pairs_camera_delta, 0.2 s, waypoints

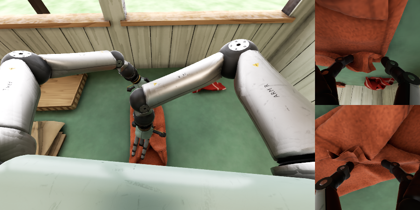R -61 160 628, -6 53 85, -29 80 -52, 55, tips 0 -37 145, 23 102 129, 0 36 147, -23 103 129. L -39 -72 780, 50 44 74, -8 -83 55, 56, tips 0 37 145, 23 -102 129, 0 -36 147, -23 -103 129. Base. Head 5 57. Camera 651, 0 -54 -84

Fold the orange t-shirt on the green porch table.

R: position x=-12 y=+1 z=+0 rotation rx=+0.7 ry=-2.2 rz=+0.8 grip=-1 thumb thumb_x=+0 thumb_y=+0 thumb_z=+0 index index_x=+0 index_y=+0 index_z=+0 middle middle_x=+0 middle_y=+0 middle_z=+0 ring ring_x=+0 ring_y=+0 ring_z=+0 | L: position x=-11 y=+1 z=+1 rotation rx=+0.0 ry=-4.4 rz=+2.7 grip=-1 thumb thumb_x=+0 thumb_y=+1 thumb_z=+0 index index_x=+0 index_y=+0 index_z=+0 middle middle_x=+0 middle_y=+0 middle_z=+0 ring ring_x=+0 ring_y=+0 ring_z=+0 | base forward=+0 left=+0 turn_left=+0.0 | head pan=-0.1 tilt=-0.1
